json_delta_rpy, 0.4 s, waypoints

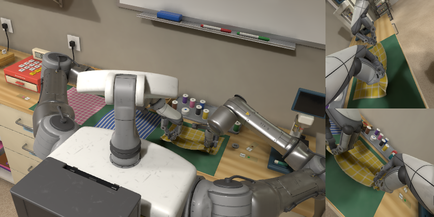R 570 -85 64, 2 1 -100, 96 26 2, 0, tips 18 47 133, 26 55 136, 3 51 135, -12 51 131. L 550 72 56, 0 0 -100, -27 96 0, 0, tips 18 -48 132, 24 -57 133, 8 -54 136, -11 -51 132. Base. Camera -366 -244 851, 77 30 -56, 41 -91 7

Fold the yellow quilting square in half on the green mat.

{"right": {"position": {"x": 8.4, "y": -5.0, "z": 8.5}, "rotation": {"roll": -0.2, "pitch": -0.2, "yaw": 0.3}, "thumb": {"thumb_x": 3.0, "thumb_y": 28.4, "thumb_z": -15.2}, "index": {"index_x": -6.2, "index_y": -20.5, "index_z": -10.2}, "middle": {"middle_x": 2.2, "middle_y": -8.6, "middle_z": -5.1}, "ring": {"ring_x": 0.0, "ring_y": 1.0, "ring_z": 0.2}}, "left": {"position": {"x": 12.2, "y": 11.5, "z": 17.8}, "rotation": {"roll": 0.0, "pitch": -0.1, "yaw": 0.0}, "thumb": {"thumb_x": 3.1, "thumb_y": -25.4, "thumb_z": -13.2}, "index": {"index_x": -1.6, "index_y": 11.0, "index_z": -5.0}, "middle": {"middle_x": -2.8, "middle_y": 12.4, "middle_z": -6.8}, "ring": {"ring_x": 0.0, "ring_y": -0.8, "ring_z": 0.0}}}
